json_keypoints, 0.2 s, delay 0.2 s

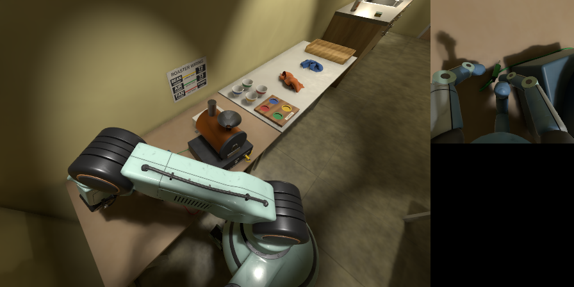R 509 258 35, 39 -39 -83, -68 -74 4, 26, tips 0 -41 142, 1 1 141, 18 -10 95. Base. Camera 25 161 772, 42 -40 -82, -68 -73 0
{"arm": {"points": [462.3, 305.6, 135.0, 524.1, 275.3, 34.0, 492.9, 241.4, 35.7], "thumb": [0.0, -41.2, 141.5], "index": [1.2, 0.6, 141.2], "middle": [17.9, -10.4, 95.3]}, "base": [0.0, 0.0, 0.000]}

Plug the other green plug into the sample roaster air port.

{"arm": {"points": [471.9, 298.6, 127.8, 523.4, 272.4, 20.2, 493.3, 238.2, 23.8], "thumb": [0.0, -41.0, 141.5], "index": [1.0, 0.5, 141.0], "middle": [17.8, -10.6, 95.5]}, "base": [-0.1, 0.2, 0.001]}
